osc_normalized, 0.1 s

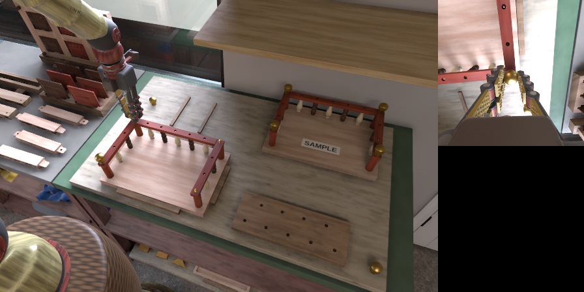R 567 -53 946, 0 0 -100, 31 95 0, 25. Camera -93 -439 1623, 62 11 -77, 11 -99 -5

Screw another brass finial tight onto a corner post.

[0.000, 0.000, 0.000, 0.003, -0.005, -0.158, 0.79]
